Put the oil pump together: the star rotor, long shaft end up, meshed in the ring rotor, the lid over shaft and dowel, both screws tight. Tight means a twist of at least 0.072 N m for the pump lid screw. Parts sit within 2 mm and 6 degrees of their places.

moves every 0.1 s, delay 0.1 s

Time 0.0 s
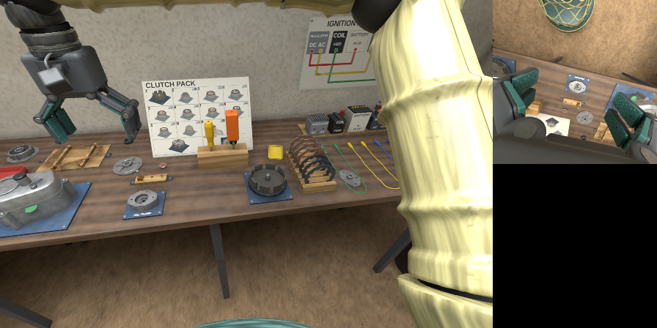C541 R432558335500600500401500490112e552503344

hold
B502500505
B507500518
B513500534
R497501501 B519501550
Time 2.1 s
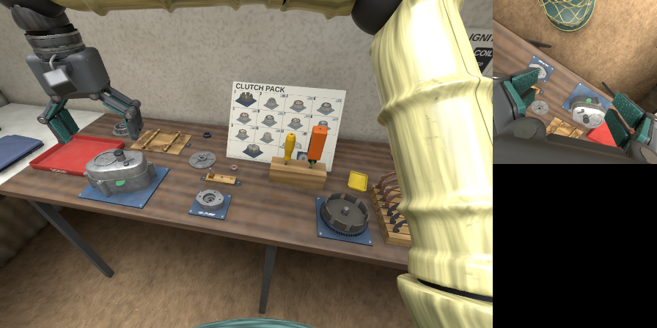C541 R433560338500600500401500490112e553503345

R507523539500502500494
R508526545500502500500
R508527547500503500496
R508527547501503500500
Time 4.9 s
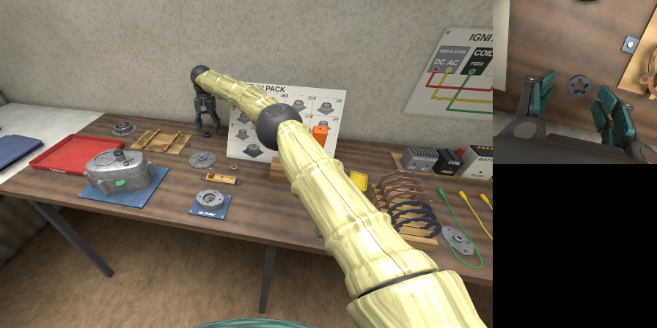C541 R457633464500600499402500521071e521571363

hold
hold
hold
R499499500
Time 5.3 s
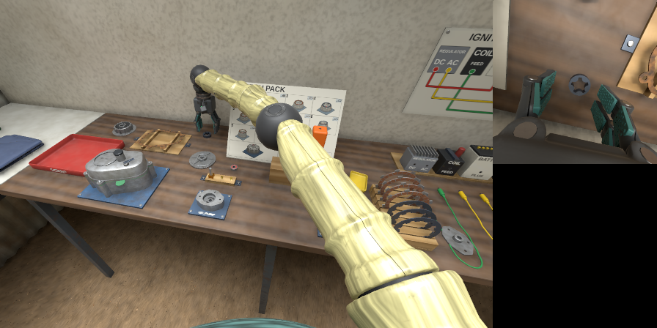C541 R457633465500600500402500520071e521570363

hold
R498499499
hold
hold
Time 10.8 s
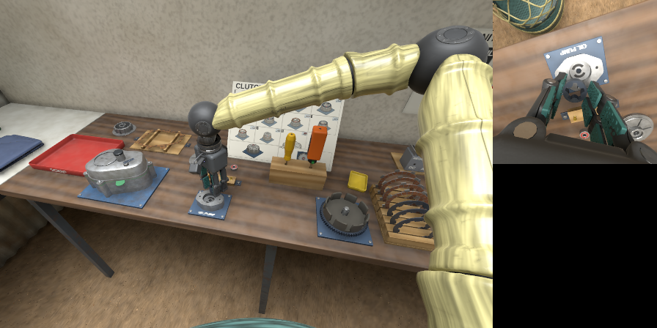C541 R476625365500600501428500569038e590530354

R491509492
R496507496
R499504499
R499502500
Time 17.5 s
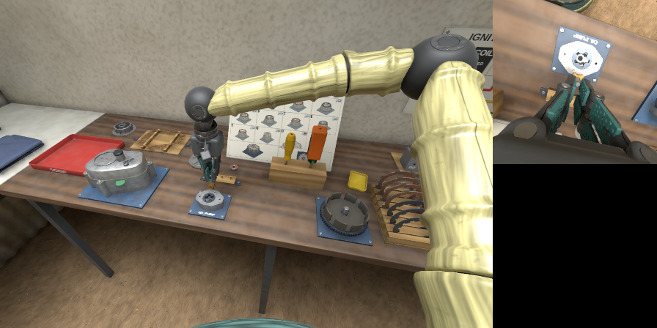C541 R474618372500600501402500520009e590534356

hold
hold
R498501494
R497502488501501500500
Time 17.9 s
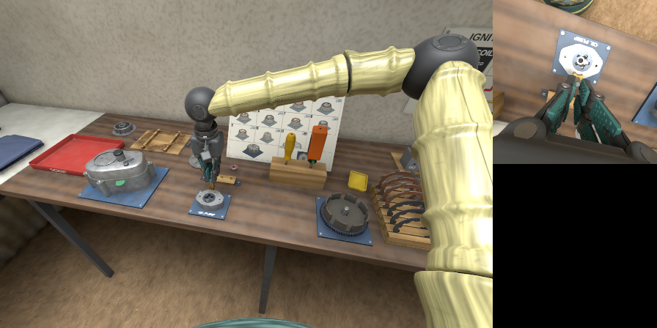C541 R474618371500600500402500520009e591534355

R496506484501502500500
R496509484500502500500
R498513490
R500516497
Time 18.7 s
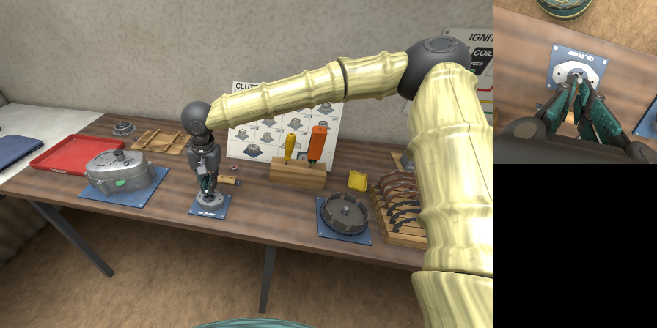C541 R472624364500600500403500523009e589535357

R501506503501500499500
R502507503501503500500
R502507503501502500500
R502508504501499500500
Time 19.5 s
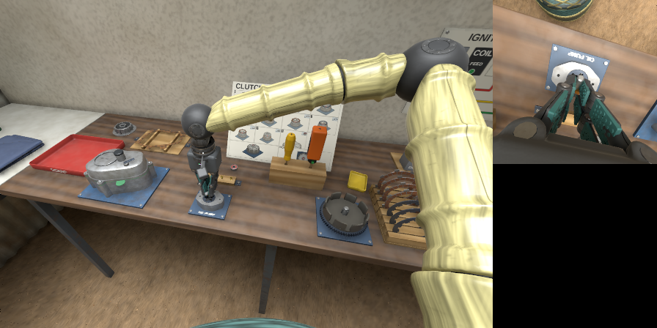C541 R472625364500600500402500522009e588536357

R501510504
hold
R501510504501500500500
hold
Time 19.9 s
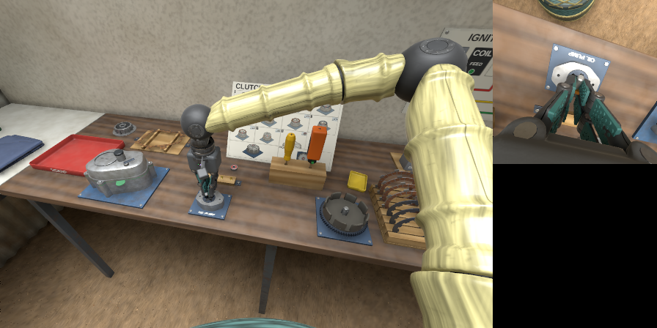C541 R472626364500600500402500520009e588536357

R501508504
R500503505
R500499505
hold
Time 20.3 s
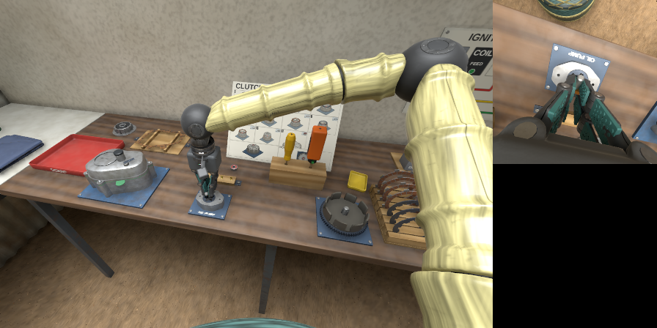C541 R472625364500600500402500520009e588535357

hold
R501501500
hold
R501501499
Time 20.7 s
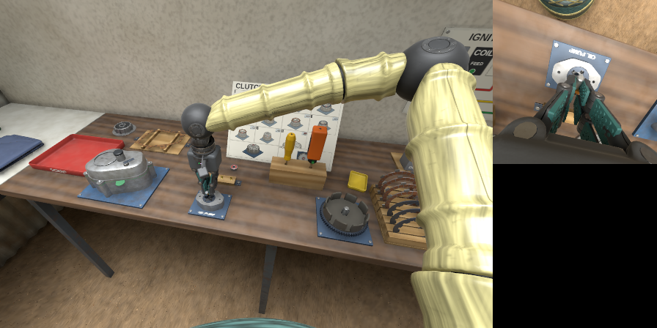C541 R473625365500600501402500520009e588535357

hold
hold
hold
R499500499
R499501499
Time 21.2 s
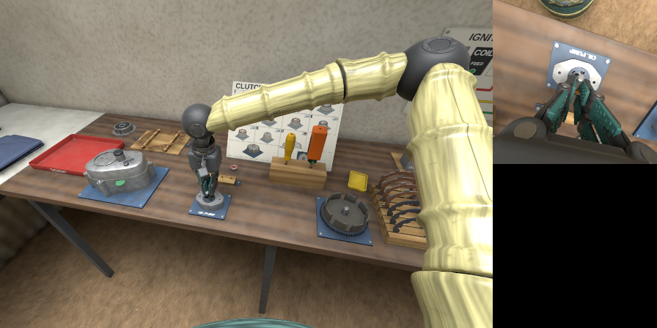C541 R473625365500600501402500520009e589535356

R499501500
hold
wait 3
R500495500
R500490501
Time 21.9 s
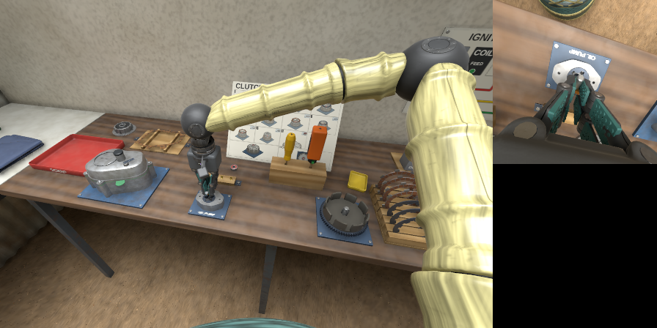C541 R472625365500600501402500520009e588535357

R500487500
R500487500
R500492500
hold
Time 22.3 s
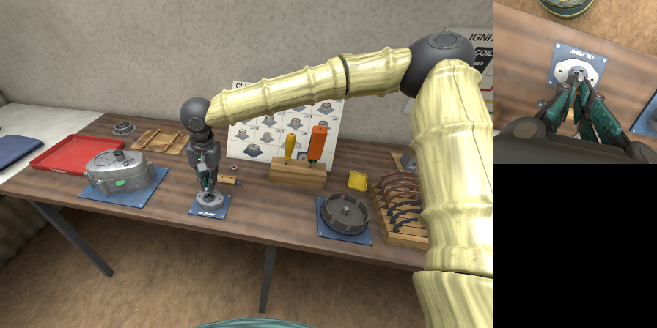C541 R473620365500600501402500520009e589532355

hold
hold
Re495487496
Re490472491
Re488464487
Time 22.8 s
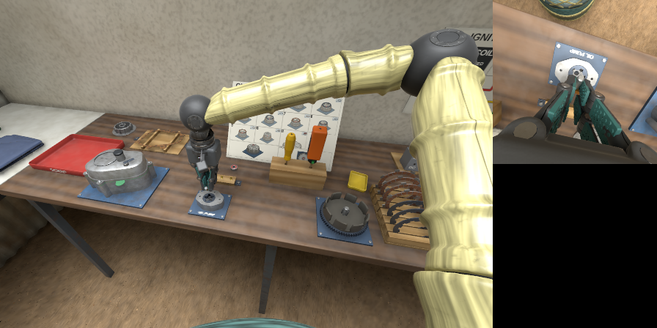C541 R473620365500600501402500520009e588530355

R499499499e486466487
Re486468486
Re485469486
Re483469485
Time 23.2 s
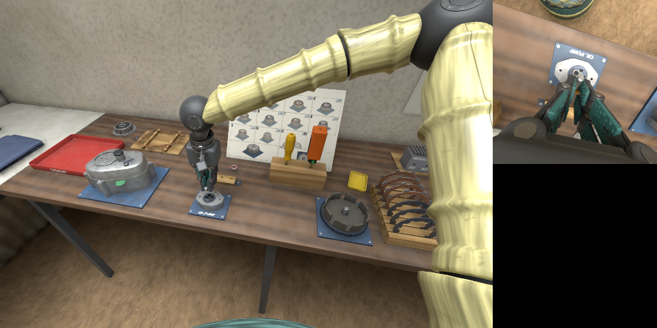C541 R472620365500600501402500520009e583516349

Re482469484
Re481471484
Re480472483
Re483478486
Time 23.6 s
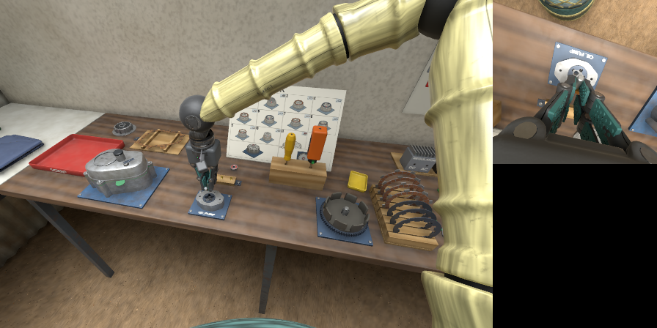C541 R473620365500600501402500520009e575503343

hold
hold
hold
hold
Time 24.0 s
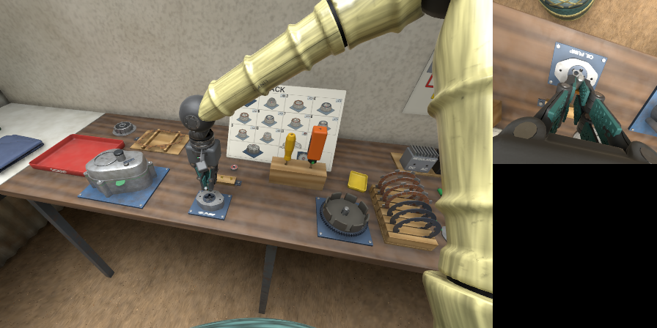C541 R473620365500600501402500521009e571497339

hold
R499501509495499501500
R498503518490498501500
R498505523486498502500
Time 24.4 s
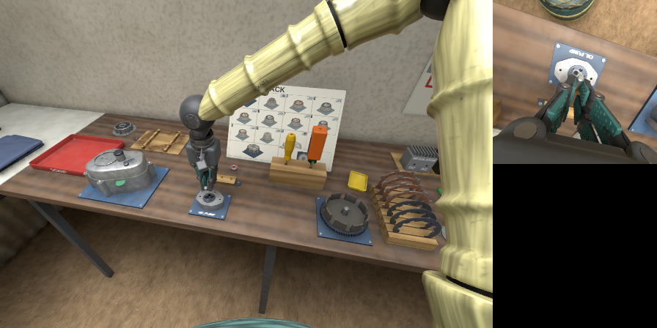C541 R472620366500600499402500520009e572500341

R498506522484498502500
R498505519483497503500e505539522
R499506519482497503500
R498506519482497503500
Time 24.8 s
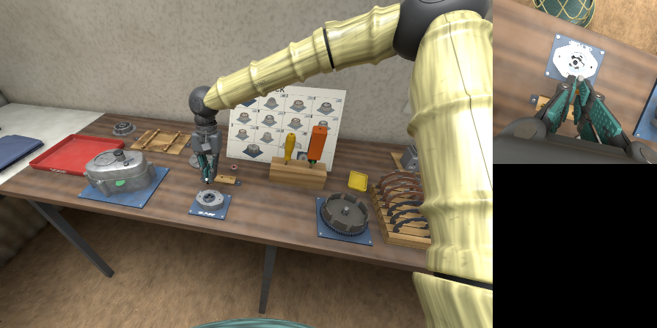C541 R471622375497597475401501516009e576516351

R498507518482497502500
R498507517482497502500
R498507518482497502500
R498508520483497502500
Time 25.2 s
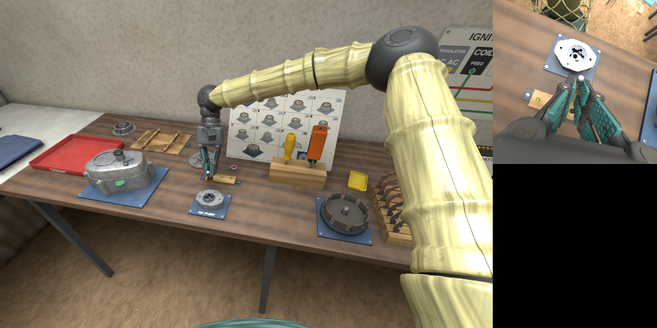C541 R471625383495586450401501511009e573533359

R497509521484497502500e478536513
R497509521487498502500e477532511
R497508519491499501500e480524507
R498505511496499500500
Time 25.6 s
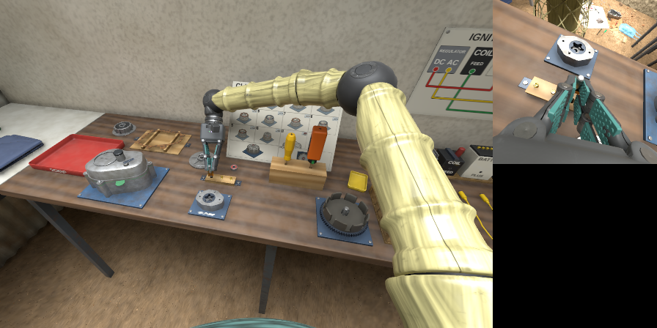C541 R470628392495572431400500507009e565549364

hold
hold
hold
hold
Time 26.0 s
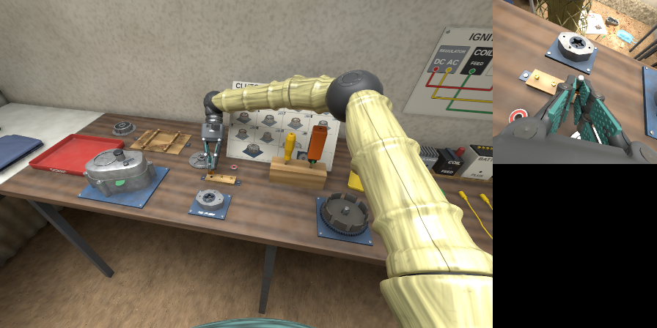C541 R469630395495569428400500506009e562552366

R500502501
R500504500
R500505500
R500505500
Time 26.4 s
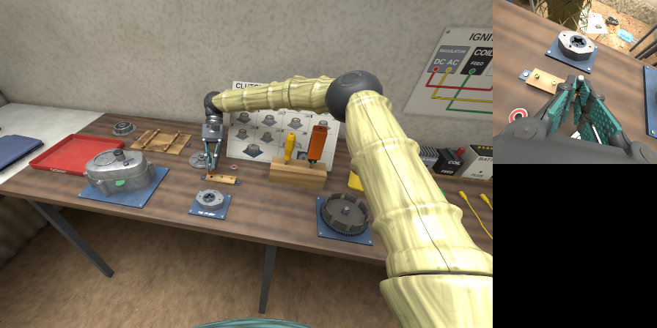C541 R469630395495569428400500506009e562553366

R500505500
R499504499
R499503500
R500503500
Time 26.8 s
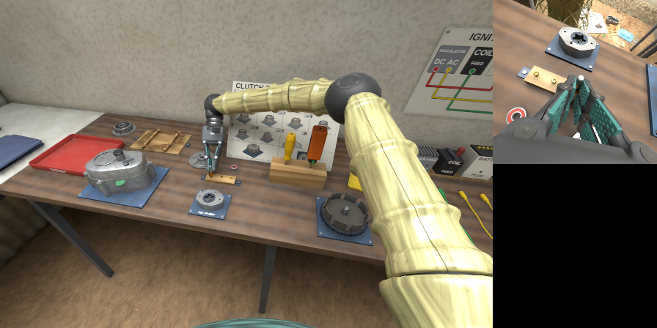C541 R469633395495569428400500506009e562554366

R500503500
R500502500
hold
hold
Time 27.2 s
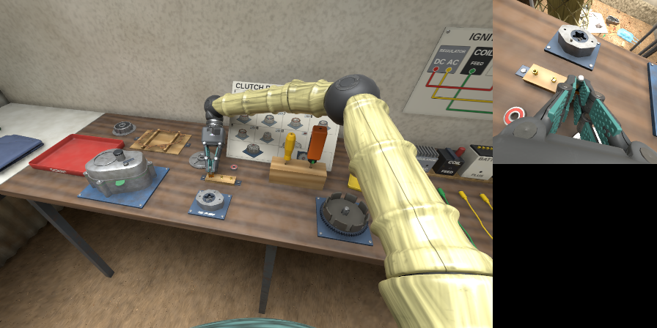C541 R469634395495569428400500506009e561555366

R500500500500500500519
hold
hold
hold
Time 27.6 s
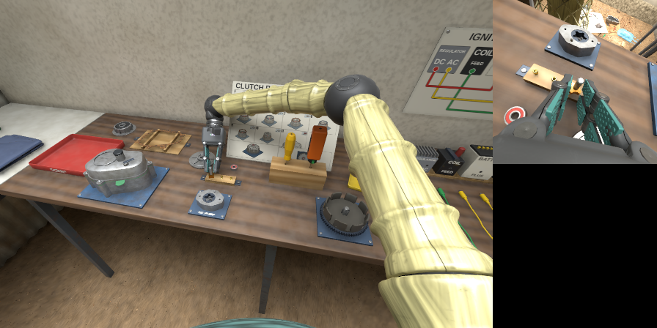C541 R469634396495569428400500506027e561555366

R500499499501500500508
R500494500506501499500
R500489501512502498500
R500488501517503498500
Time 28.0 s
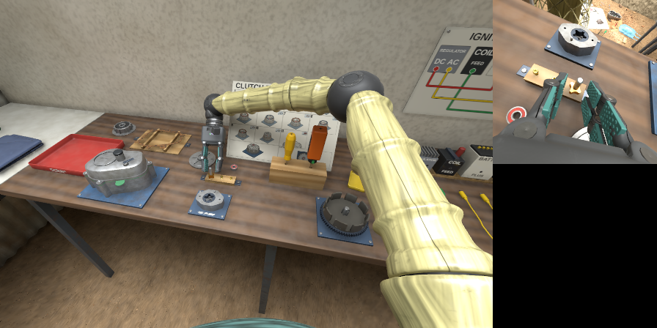C541 R469633396495574432400500507036e562553365

R500491501519503498503
R501493501519503497500e510463488
R501493500519504497500e507461487
R500492499519504497500
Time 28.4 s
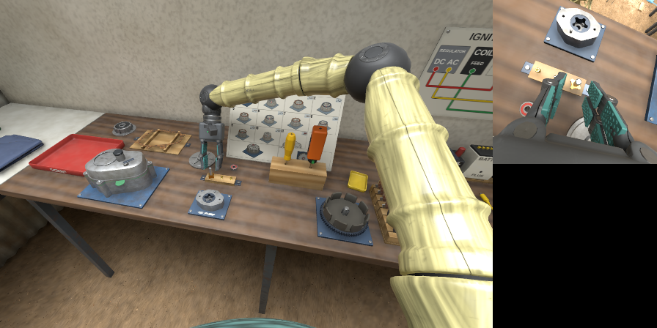C541 R470629396496589455401502512039e567538361

R500493499519503498504
R500493500519503498500
R501493500519503497500
R501492500518503497500
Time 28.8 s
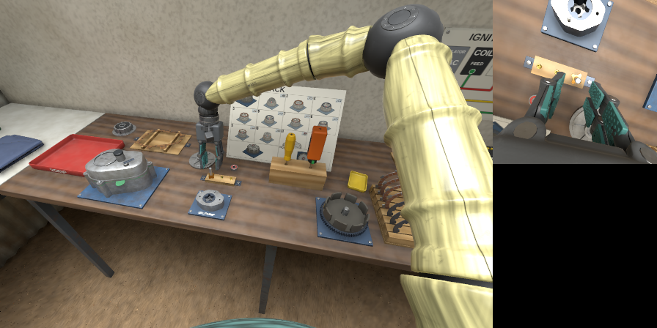C541 R470627396498598482402501518043e569523355

R500494500515502498500
R500496500509501499500e494481489
hold
hold
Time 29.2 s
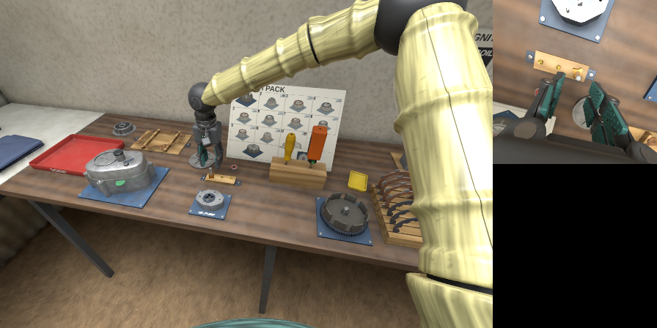C541 R470624396500600500402500520043e567511349

hold
R499506498500492500486
R497511497500485500485
R498514498500489500500
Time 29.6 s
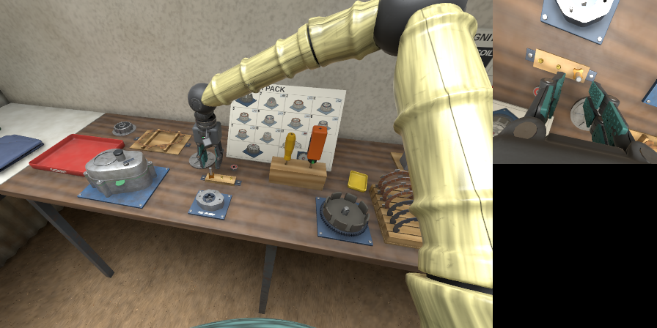C541 R470626396500600500401500512039e567512350

R499513499500495500500
R499508498
hold
hold
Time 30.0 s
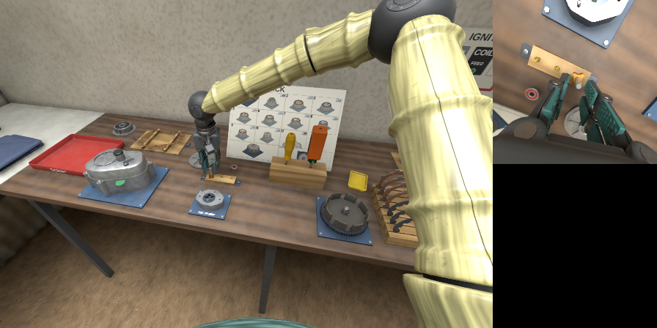C541 R469630395500600500400500505028e567516352

R500500500500500500472
hold
hold
hold
hold
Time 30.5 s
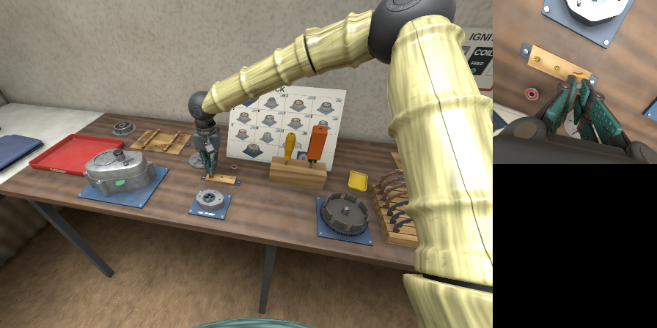C541 R469630395500600500400500505009e567516352

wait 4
R500492500
R500485499
R501484495e502489494
R503488490500502500500
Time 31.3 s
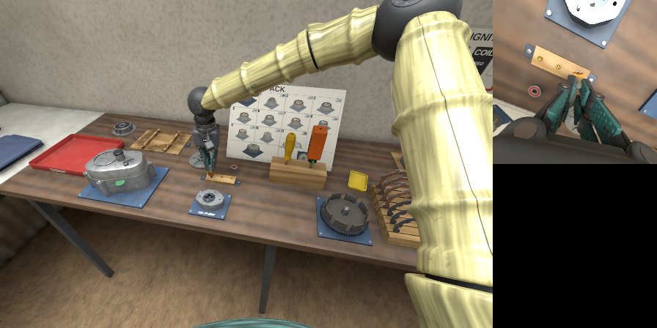C541 R469626395500600500400500505009e567514351

R506487480500507500500
R509484470500513500500
R511484461500517500500e508470479
R511488458499519500500e506469477
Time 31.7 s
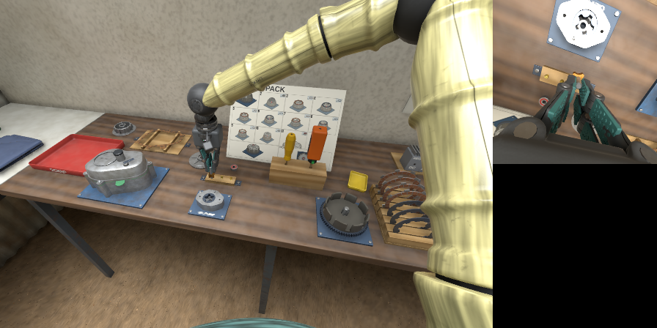C541 R473621385500600501402499518009e570507346

R509494465499514499500e504479483
R506499475499508499500e503488490
R503501487e501495496
hold
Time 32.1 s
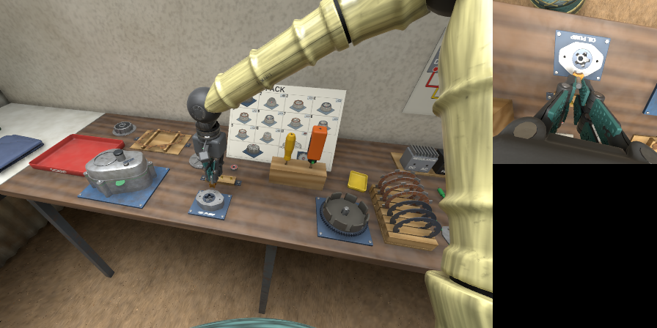C541 R476619371500600501406500535009e572497338

hold
hold
R496501491500501500500
R492504482499502500500
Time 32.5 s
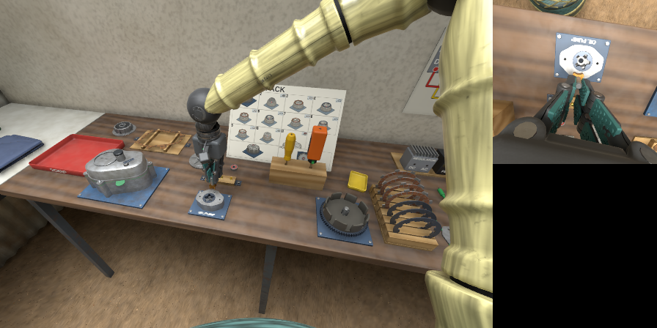C541 R476619371500600500407500536009e572496338

R493511483
R496517490
R499515497
R500508499
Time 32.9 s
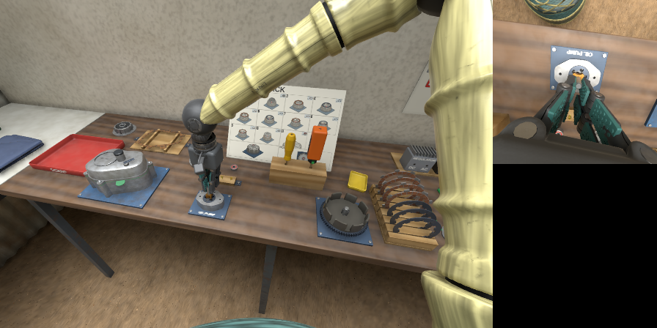C541 R474624365501600499407501537009e569497339

R499503499
R499501499500499500500
R500501500500500500500e498498498
R501502500500503500500
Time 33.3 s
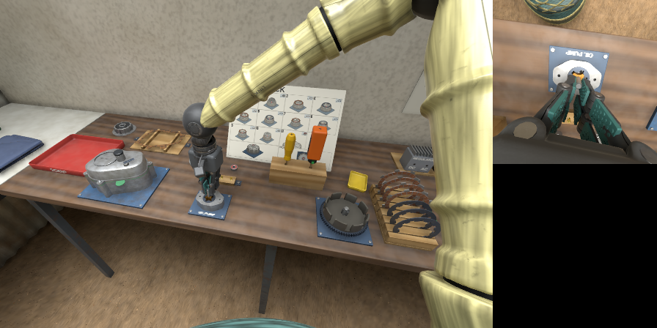C541 R473625365500600499407501536009e568498340

R501501500500502500500
R500501500500499500500
R499503500500498500500
R499504500500498500500
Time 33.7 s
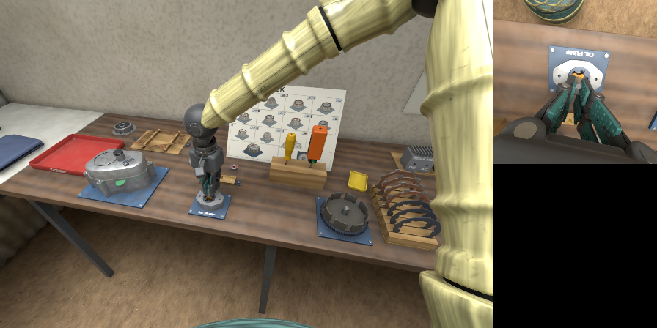C541 R474626365500600499407501538009e567497339

R499504500
R499503500500499500500
hold
hold
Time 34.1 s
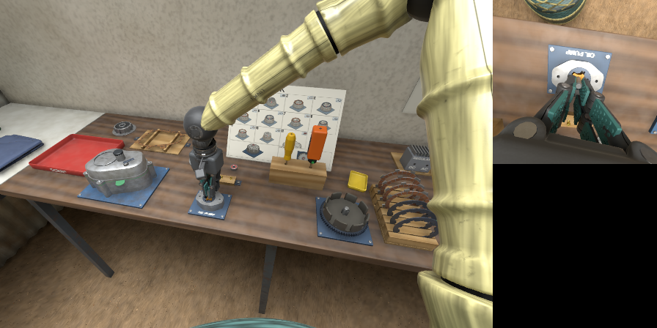C541 R474628365501600499407501536009e567498340

R500500500501500501500
hold
hold
R499500500500500500515
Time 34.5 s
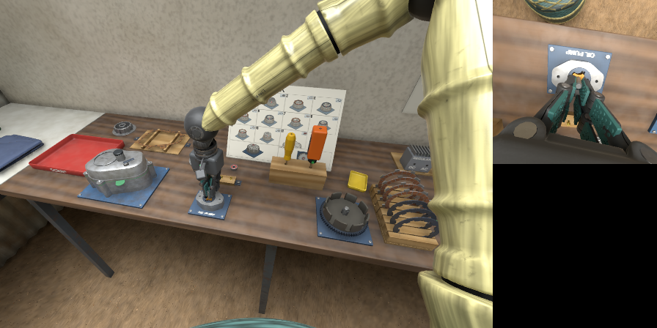C541 R474628365500600500407500536009e567498340

hold
hold
hold
R500498500
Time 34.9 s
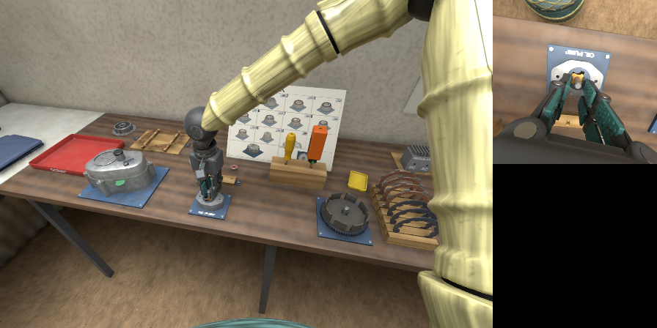C541 R473628365500600500407500536024e567498340

R500491500
R501484499
R506483499
R513487499
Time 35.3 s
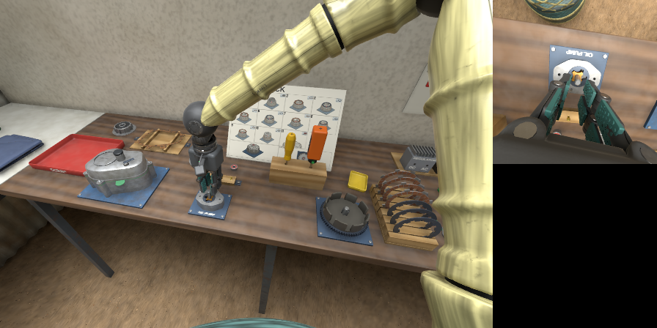C541 R474623365500600500407500535024e569497339

R524491498499501500500e522493491
R535494496499502500503
R545494494500502500500
R552494493500503500503e546493479
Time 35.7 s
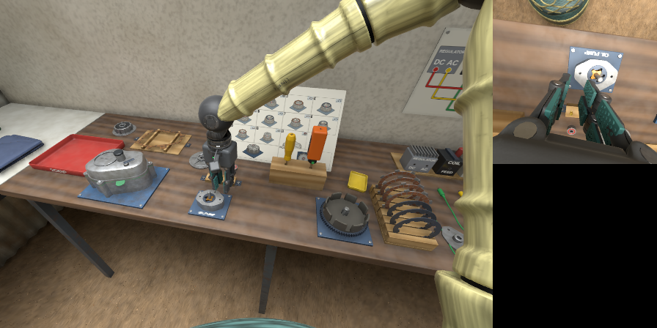C541 R486620364500600499407500537027e579494335

R555494492500504499500
R553493491500504499500
R553492491500504499500
R554492491500504499504e550500470
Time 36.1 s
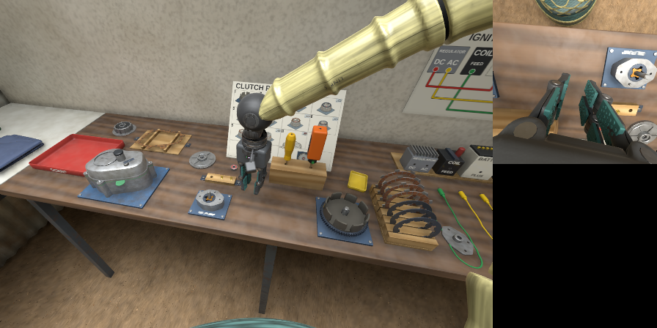C541 R509617360499600500409499542028e600492325

R554491490500504499500e549501467
R553490490500505499500e548503465
R553490490499505499500e548506463
R553490489499505499505e547509461
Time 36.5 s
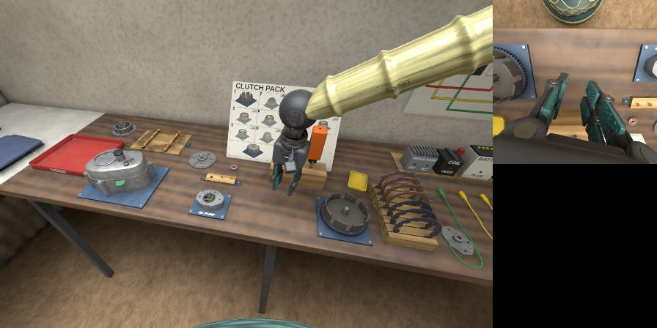C541 R532613356499600500412499548032e622493311

R553490489500505499500e547512458
R553489489500506499500
R553489488500506499500
R553490489500505498505
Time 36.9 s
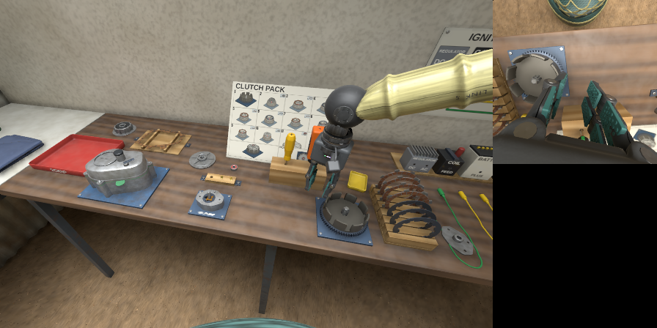C541 R555609351498600500417499555037e644500293

R553490489499505498500
R550489489499506498500
R540492491e539550469
R528495494500503499500e537566485
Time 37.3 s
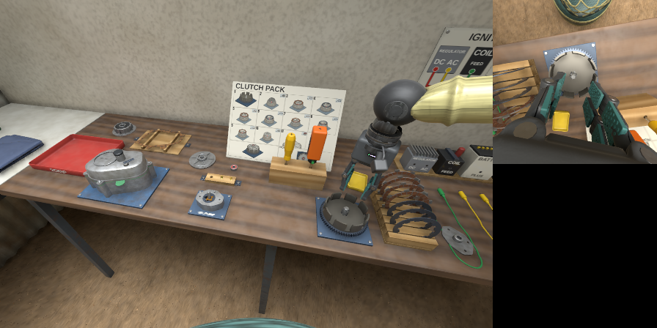C541 R578604346499600500421499561042e668520270

R523497496500503499500e530567492
R522496496500503498503e523560493
R523495494500503498504e518558492
R528495494499503499500e516564490
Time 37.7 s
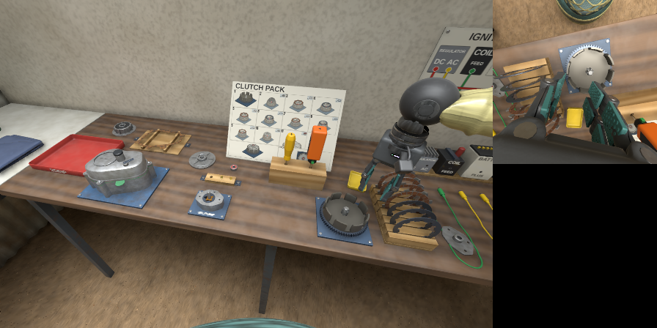C541 R587603344499600501423499564045e678543266

R532495494499503499500e513569490
R535496493500503499503
R539496491500504499500e504566486
R544495490499505499500e502559481
